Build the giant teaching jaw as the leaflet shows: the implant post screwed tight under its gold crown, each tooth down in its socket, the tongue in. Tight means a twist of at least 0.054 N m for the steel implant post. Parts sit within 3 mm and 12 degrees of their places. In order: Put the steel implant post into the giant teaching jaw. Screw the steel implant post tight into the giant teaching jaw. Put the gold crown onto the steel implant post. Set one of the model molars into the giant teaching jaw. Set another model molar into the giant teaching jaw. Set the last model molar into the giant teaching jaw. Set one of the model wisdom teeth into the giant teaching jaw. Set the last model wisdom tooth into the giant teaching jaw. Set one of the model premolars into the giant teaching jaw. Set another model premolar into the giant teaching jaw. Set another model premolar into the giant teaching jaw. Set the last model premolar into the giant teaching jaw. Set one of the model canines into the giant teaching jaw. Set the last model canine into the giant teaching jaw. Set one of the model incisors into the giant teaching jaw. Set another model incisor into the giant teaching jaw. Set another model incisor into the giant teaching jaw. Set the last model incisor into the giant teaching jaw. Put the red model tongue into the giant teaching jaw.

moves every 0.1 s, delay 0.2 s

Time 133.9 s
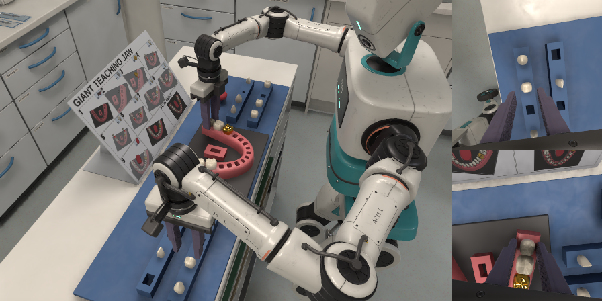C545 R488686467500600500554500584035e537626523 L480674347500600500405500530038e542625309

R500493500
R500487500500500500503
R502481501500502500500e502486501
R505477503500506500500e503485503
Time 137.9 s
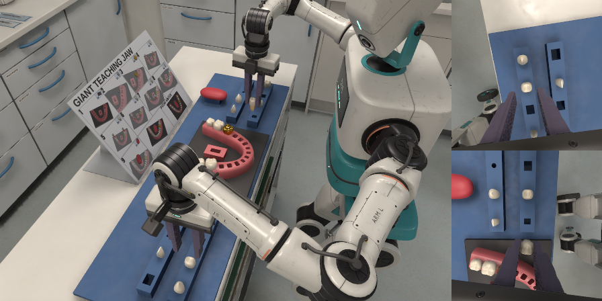C545 R519670469501600500585499448023e546612534 L480674347500600500405500530038e542624309

R478500436499531501500e478491440
R478500437499531502500e484494439
R480501442499528502500e490496443
R483503451499524501500
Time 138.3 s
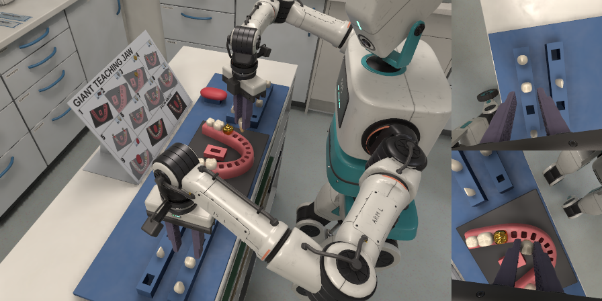C545 R510669441501600501552500415023e535609506 L480674347500600500405500530038e542624309

R487508468499516501500
R493514484499508501500
R496514494499503501500
R499511498
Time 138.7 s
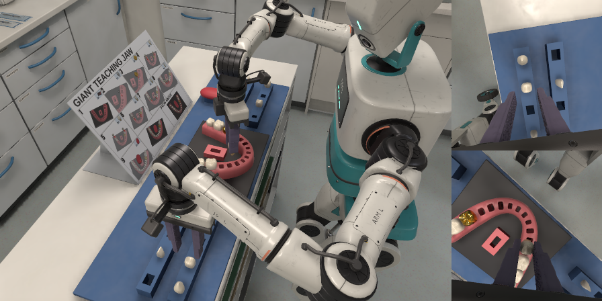C545 R503672423501600501524501403023e533610490 L480674347500600500405500530038e542624309

R500506500
hold
hold
hold
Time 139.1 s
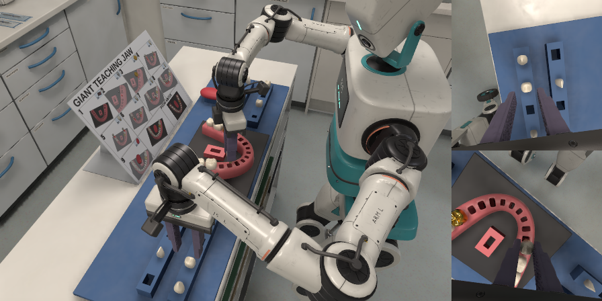C545 R503676422500600500523500403023e533611490 L480674347500600500405500531038e542624309

R499506501
R498513501
R499517501
R500518500
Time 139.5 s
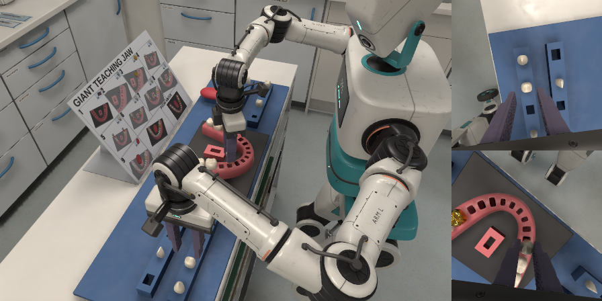C545 R502679422500600500523500403023e533613490 L480674347500600500405500530038e542624309

R500516500
R500512500
R500506500
hold
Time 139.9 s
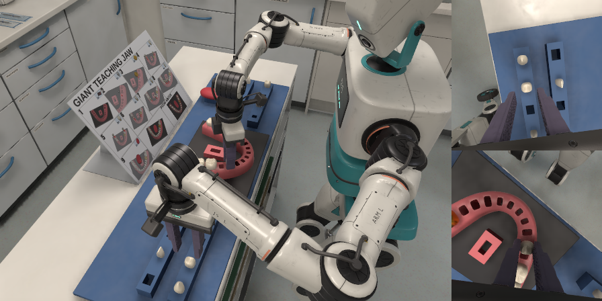C545 R502685422500600500523500403023e532617491 L480674347500600500405500530038e542624309

hold
R500502500500500500515
R500501500500500500511
hold
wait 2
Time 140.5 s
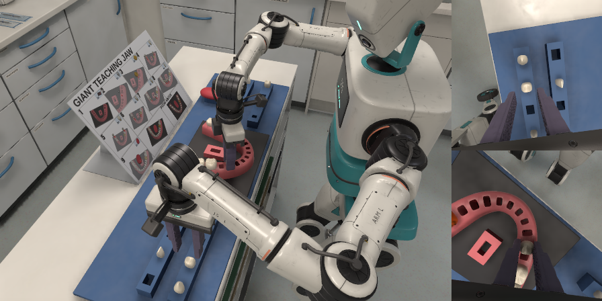C545 R502685422500600500523500403032e532617491 L480674347500600500405500530038e542624309

R500499500
R500494500e501494499
R500488501500500500505e502490500
R501480503500499500500
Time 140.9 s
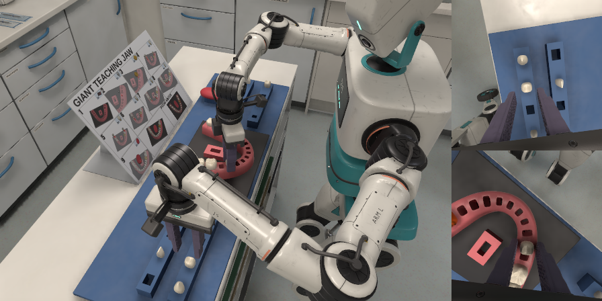C545 R502684422500600500523500403034e532616491 L480674347500600500405500530038e542624309

R503476508500497500500
R507483521500492500500
R512493536500486500500
R517499550500481499500
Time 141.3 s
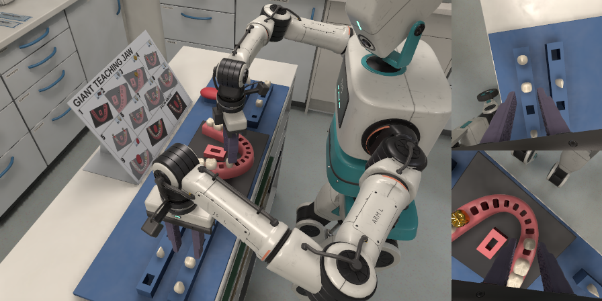C545 R504676427500600500529500404039e533611496 L480674347500600500405500530038e542625309

R520500558500477499500e514501561
R522500562500475499500e520501561
R523500563501475499500
R523501563501475499500
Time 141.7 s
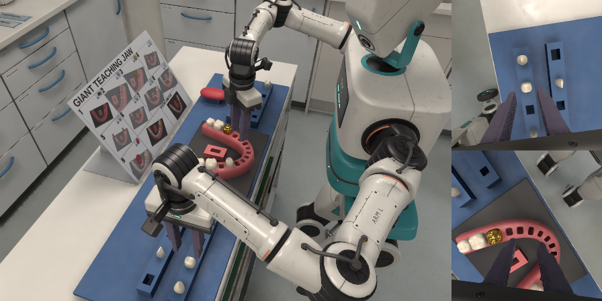C545 R512676451499600499558500419039e539612521 L480674347500600500405500530038e542625309

R522501563501475499500
R522501563501475499500e541509551
R521501560501476499500e545509547
R518506552501480499500e541510536
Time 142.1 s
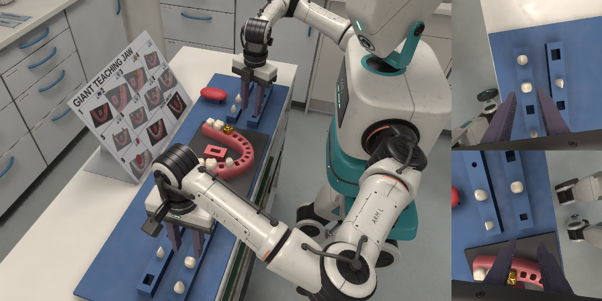C545 R522676478499600499584500446039e555616546 L480674347500600500405500530038e542625309

R514513540501484499500
R509523524501490499500
R504529511501496499500
R501523504
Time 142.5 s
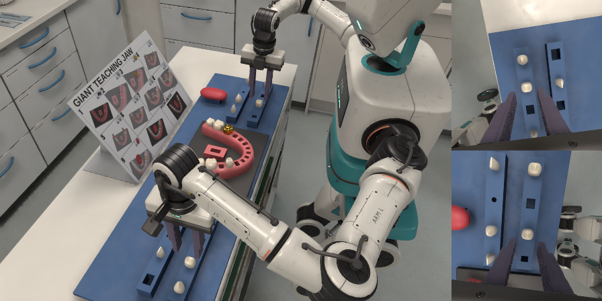C545 R528681496500600499595500468039e570622558 L480674347500600500405500530038e542624309

R500514501
R500506500
hold
hold
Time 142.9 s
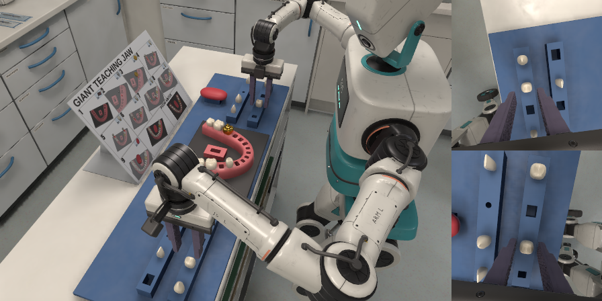C545 R529689497500600500595500469039e570625559 L480674347500600500405500530038e542624309

R500500500500500500461
hold
hold
hold
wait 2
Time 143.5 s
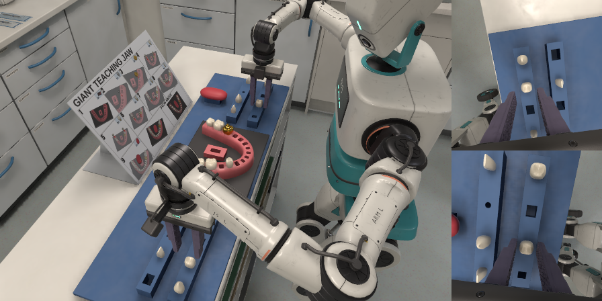C545 R529689497500600500595500469023e570625559 L480674347500600500405500530038e542624309

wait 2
R500495500
R500488500
R500476500
R499466498500499500500
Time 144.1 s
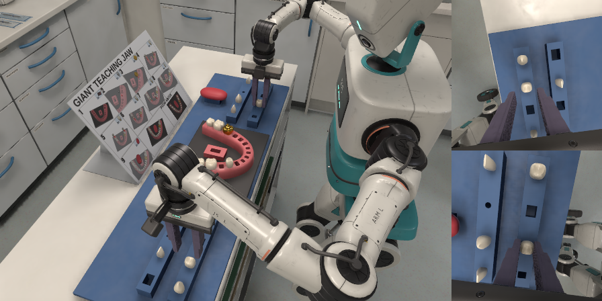C545 R529687497500600500595500469022e570624559 L480674347500600500405500530038e542624309

R497464492500495500500
R494468483500489500500
R489480470500481500500e473484478
R484492458500474500500
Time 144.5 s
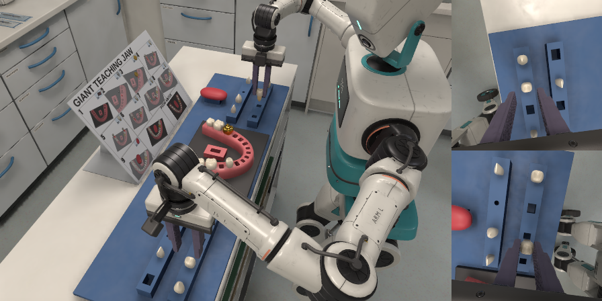C545 R528673494500600500597500474023e566618556 L480674347500600500405500530038e542624309

R481498451500469500500
R480499447500467500500
R480500446500467501500
R481501448499467501500e470498454
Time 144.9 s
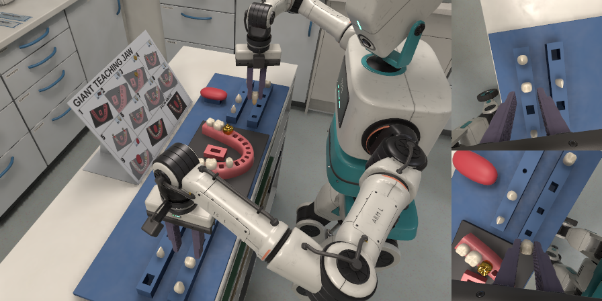C545 R521669475501600500599499516023e549615539 L480674347500600500405500530038e542624309

R483501455499471501500e478498460
R486503464499477501500e484501468
R491509477499486501500
R495515489499493501500
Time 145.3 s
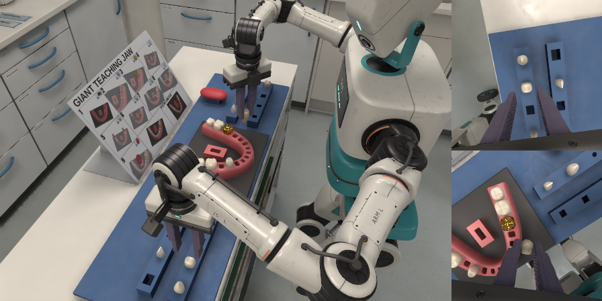C545 R513669454501600501581499558023e538614521 L480674347500600500405500530038e542624309

R498515497
R499510500
R500505500
hold
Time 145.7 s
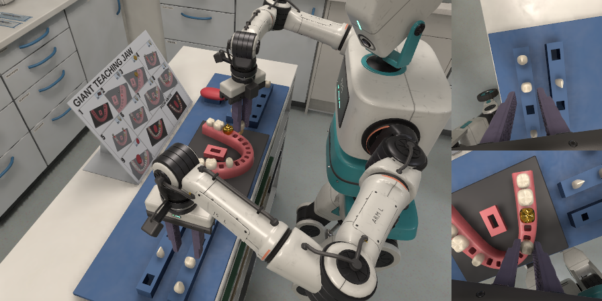C545 R511675450500600500575500566023e537618519 L480674347500600500405500531038e542624309

hold
hold
R500506499
R501513499
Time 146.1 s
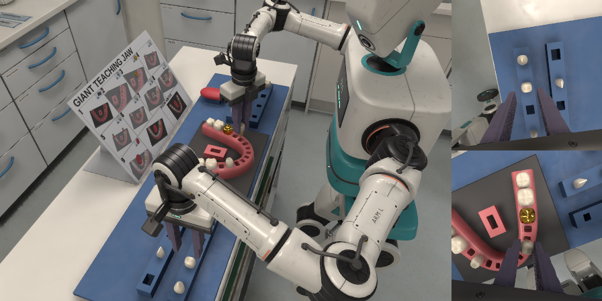C545 R511676449500600500575500566023e537618519 L480674347500600500405500530038e542624309

R501517499
R500518500
R500516500
R500512499
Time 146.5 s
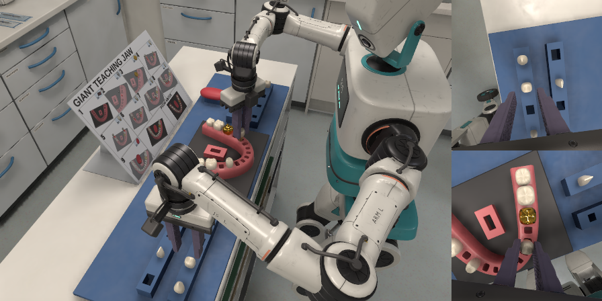C545 R512682449500600500575500566023e536621520 L480674347500600500405500530038e542624309

R500506499
hold
hold
R500501499500500500514
R499501499500500500511
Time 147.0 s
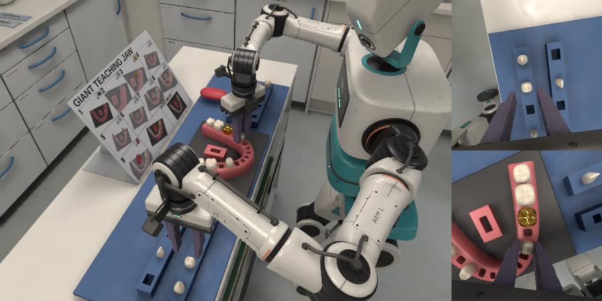C545 R512685449500600500575500566023e536623520 L480674347500600500405500530038e542624309

hold
R500501500
hold
R500498500
R500494500
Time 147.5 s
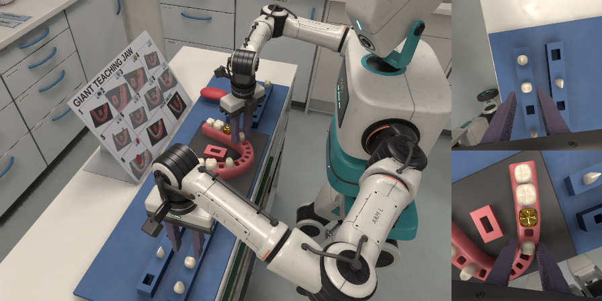C545 R511686449500600500575500566034e536623520 L480674347500600500405500530038e542624309

R501488500500500500505
R501480503500501500500
R503476509500503500500e505486507
R508483523500509500500e511488520
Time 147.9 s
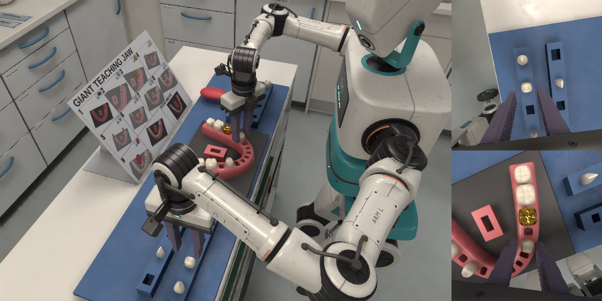C545 R512682449500600500575500566034e537621520 L480674347500600500405500530038e542624309

R513493538500515499500e518496535
R517499552500520499500e527500547
R520500560500523500500
R522500563500524500500
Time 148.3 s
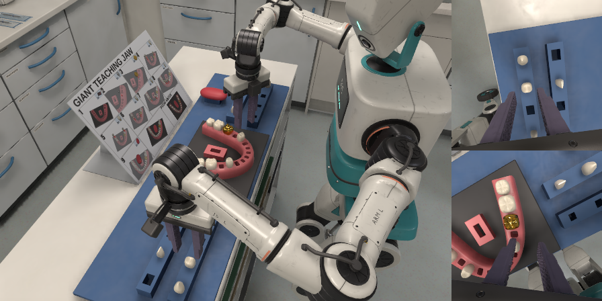C545 R516676462500600500585500552039e545618534 L480674347500600500405500530038e542624309

R523500564500524499500
R522500564501524499500
R522500563501524499500
R522500563501524499500e559506531
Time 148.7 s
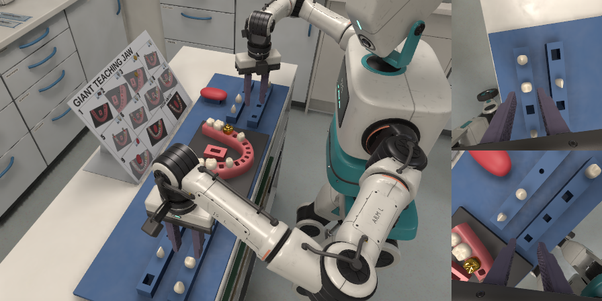C545 R525676490499600499598501518039e566621556 L480674347500600500405500530038e542624309

R521501562500524499500e560506524
R519506554500521499500
R515512542501516499500
R508522526501510499500
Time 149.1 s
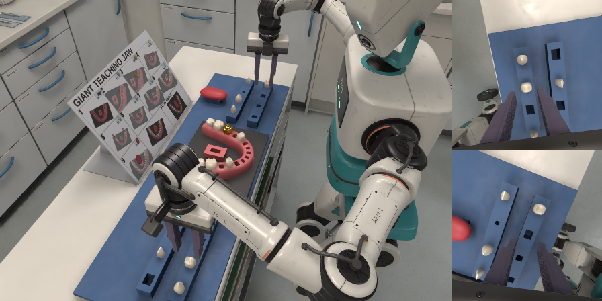C545 R535676517499600499598500482039e592625567 L480674347500600500405500530038e542625309

R503529512
R501524504501501500500
R500514501
R500506500
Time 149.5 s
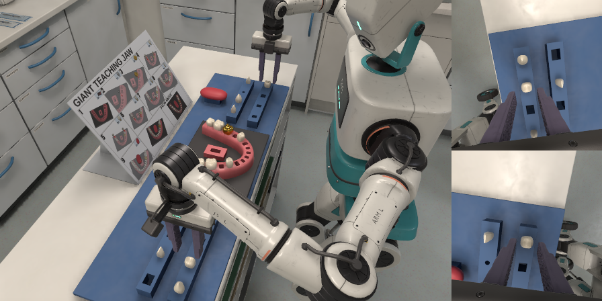C545 R538686526500600499595499470039e600628569 L480674347500600500405500530038e542625309

R500502500
hold
hold
R500500500500500500461
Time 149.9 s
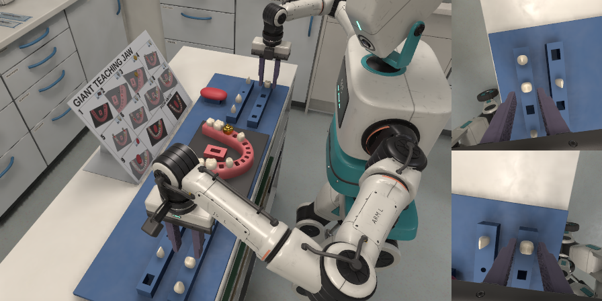C545 R538689526500600500595500469039e600629569 L480674347500600500405500530038e542625309

hold
hold
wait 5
R500494500
R500486500
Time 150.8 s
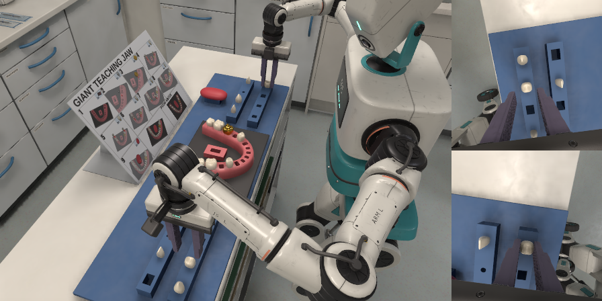C545 R538689526500600500595500469023e600629569 L480674347500600500405500530038e542625309

R500474499
R499463497500499500500
R495463488500494500500
R489470476500489499500e469484493
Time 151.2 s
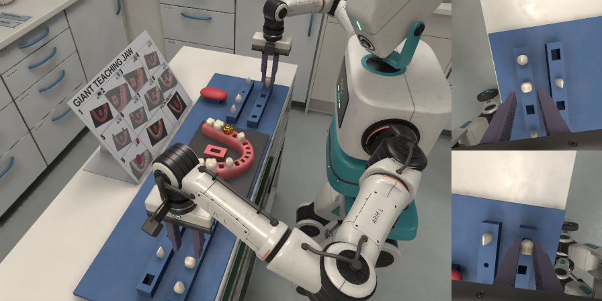C545 R538680526500600500595500470023e598626568 L480674347500600500405500530038e542625309

R482482460501482499500e456482488
R477494447500476500500
R475500440500472500500
R474500438499471500500
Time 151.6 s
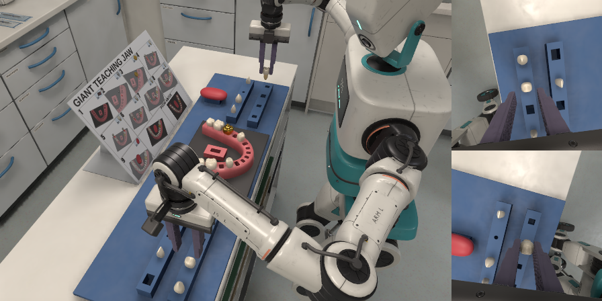C545 R532669513500600501600500491023e579620563 L480674347500600500405500530038e542624309

R474500437499472501500
R473500437499472501500e450493457
R473500437499471501500e454493451
R474501438499472501500e460496449
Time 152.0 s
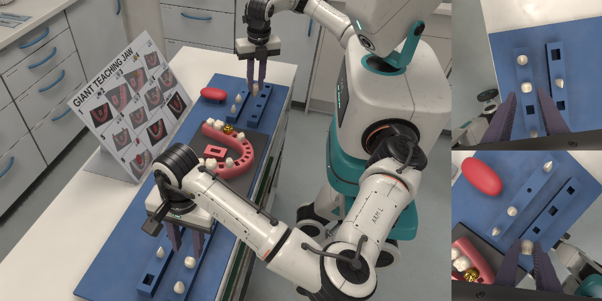C545 R521669485501600501594499534023e554617546 L480674347500600500405500530038e542624309

R476501444499475501500e468498452
R479502453499478501500e477499459
R486509469499485501500
R492515485499493501500
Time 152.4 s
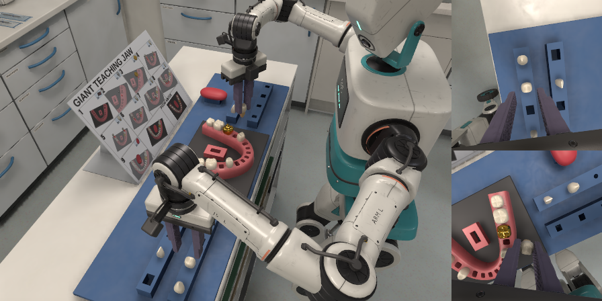C545 R510669460501600501573498568023e539615524 L480674347500600500405500530038e542624309

R496515496
R499511500
R500506501500500500500
R500502500
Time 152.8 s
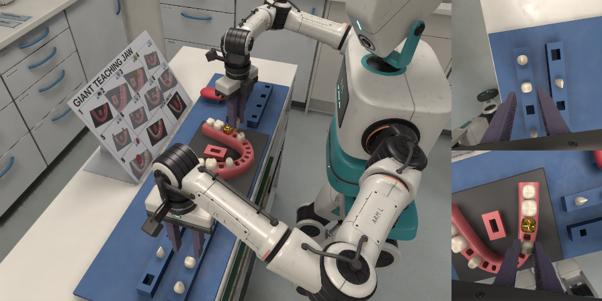C545 R507675453500600500566500575023e537618521 L480674347500600500405500531038e542624309

hold
hold
R500506500
R500513500
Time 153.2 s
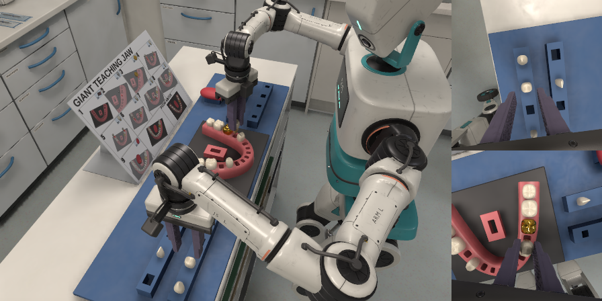C545 R507676453500600500566499576023e537618521 L480674347500600500405500530038e542624309

R500517500
R499518500
R500516500
R500512499
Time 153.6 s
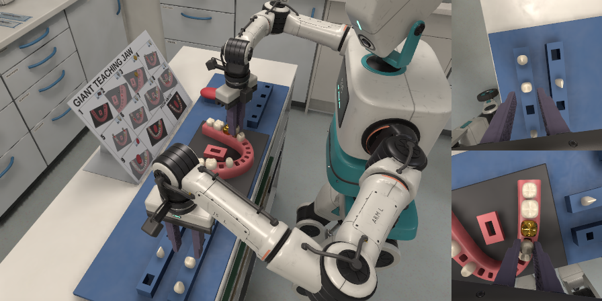C545 R507682453501600501566499575023e537622521 L480674347500600500405500530038e542624309

R500506499
R500502499
hold
hold
R500501499499500500515 L500502500
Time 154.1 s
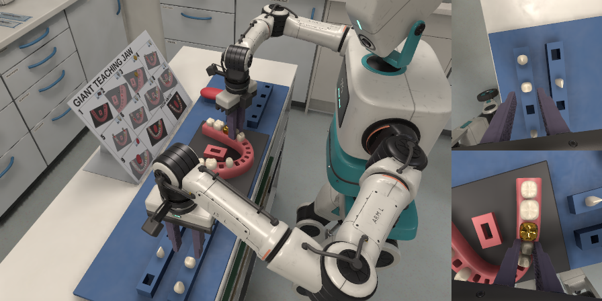C545 R507685453500600501566500575023e537624522 L480674347500600500405500530038e542624309

R500501499499500500511 L500505500
L500514500
L500523499
L500528500
R500498500 L500527500
